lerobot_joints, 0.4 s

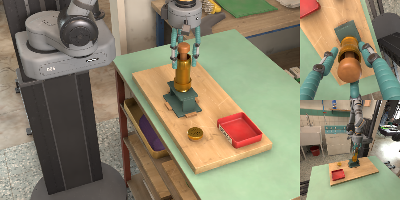R joints -26 -58 19 114 -15 55 -131, 237 385 211, 0 -1 -100, 35 -94 1, 57. Torso joints 803. Base. Camera 1286 -114 962, -74 27 -62, 36 93 -2
{"j1.pos": -25.5, "j2.pos": -58.2, "j3.pos": 19.2, "j4.pos": 114.0, "j5.pos": -14.7, "j6.pos": 55.1, "j7.pos": -131.2, "grip.pos": 44, "t1.pos": 803.5, "forward.pos": 0.0, "left.pos": 0.0, "turn_left.pos": 0.0}

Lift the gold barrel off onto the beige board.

{"j1.pos": -26.4, "j2.pos": -57.0, "j3.pos": 18.9, "j4.pos": 114.5, "j5.pos": -14.4, "j6.pos": 54.8, "j7.pos": -114.4, "grip.pos": 44, "t1.pos": 803.5, "forward.pos": -0.2, "left.pos": 0.0, "turn_left.pos": 0.0}
